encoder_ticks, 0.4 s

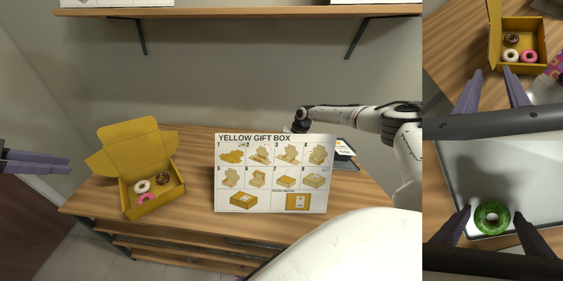R joints 91 72 -120 57 107 -66 37, 418 -638 837, 0 0 -100, -83 -56 0, 82. L joints 74 43 -58 62 108 -81 -60, 618 213 1040, 18 -67 -72, -97 -26 0, 39. Torso joints 395. Base. Head -29 39. Camera 145 -41 1375, 68 -37 -63, -48 -88 0
3087,2867,679,2695,3270,1295,2466,82,2895,2535,1390,2758,3271,1131,1368,39,395,0,0,2048,1722,2491

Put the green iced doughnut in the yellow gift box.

3088,2868,680,2697,3269,1294,2468,55,2895,2535,1390,2758,3272,1131,1368,39,395,0,0,2048,1722,2491
